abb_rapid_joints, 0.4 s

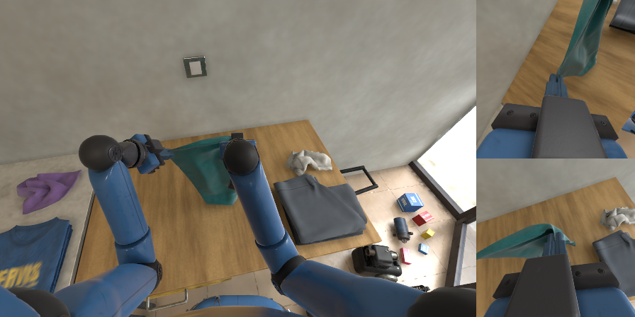R joints -34 19 124 -22 -98 18, 557 3 1147, 74 5 -67, 7 -100 -1, 3. L joints 12 15 137 26 -114 -55, 520 213 1149, 60 -28 -75, -75 -53 -40, 2. Torso joints 732. Base. Head 0 52. Camera 109 -4 1652, 62 0 -79, 0 -100 0
T_ROB_R: MoveAbsJ [-34.2,18.9,124.2,-22.3,-98.2,18.1], vmax, fine, tool0;
T_ROB_R: g_MoveTo 3.5;
T_ROB_L: MoveAbsJ [11.8,14.6,137.0,26.1,-113.9,-55.1], vmax, fine, tool0;
T_ROB_L: g_MoveTo 2.0;
Set_torso [732.4];
Set_base [0.0,0.0,0.0];
Set_head [-0.1,51.7];

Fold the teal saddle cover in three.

T_ROB_R: MoveAbsJ [-33.6,18.7,124.3,-21.9,-98.1,18.0], vmax, fine, tool0;
T_ROB_R: g_MoveTo 5.1;
T_ROB_L: MoveAbsJ [10.9,14.7,137.1,25.2,-113.8,-55.1], vmax, fine, tool0;
T_ROB_L: g_MoveTo 0.0;
Set_base [-30.8,23.3,8.7];
Set_head [-0.2,51.7];
